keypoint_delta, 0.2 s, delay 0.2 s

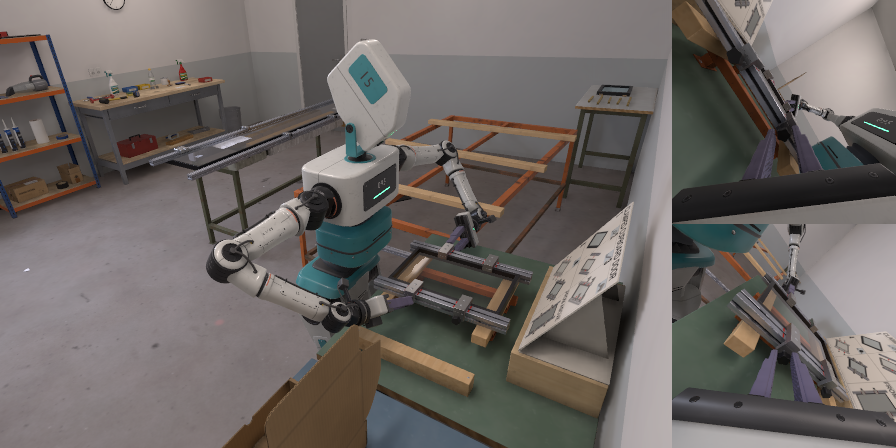R 155 781 976, 75 32 58, 62 -65 -44, 25. L 365 784 1272, -57 0 -82, -31 -93 21, 31. Base. Camera 880, -3 47 88, 100 5 0

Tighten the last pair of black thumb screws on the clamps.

R502499499500497499493509504 L500500500502513499497487502 B500500500
